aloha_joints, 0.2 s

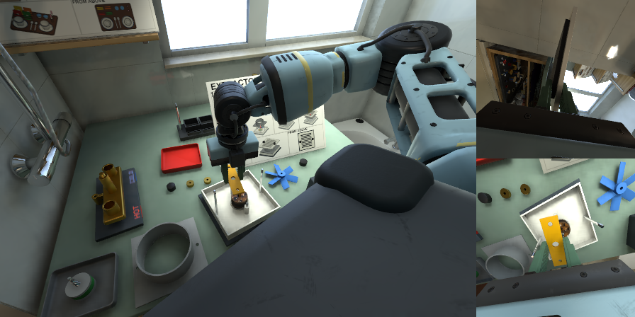R joints 120 56 -119 118 -86 74 -100, 395 -280 135, 0 0 -100, -37 -93 0, 29. L joints 45 86 -124 109 -115 -79 -110, 210 387 23, 87 -50 0, 0 1 100, 16. Torso joints 507. Base. Head -39 43. Camera 91 -53 557, 57 -46 -69, -63 -78 0
[0.787, 1.494, -2.165, 1.905, -2.009, -1.378, -1.914, 0.14, 2.093, 0.986, -2.077, 2.054, -1.502, 1.292, -1.753, 0.26, 0.507, 0.000, 0.000, 0.000, -0.678, 0.757]

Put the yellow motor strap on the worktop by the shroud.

[0.785, 1.489, -2.166, 1.901, -2.008, -1.384, -1.915, 0.00, 2.086, 0.847, -2.041, 1.948, -1.434, 1.298, -1.466, 0.00, 0.508, 0.000, 0.000, 0.000, -0.677, 0.756]
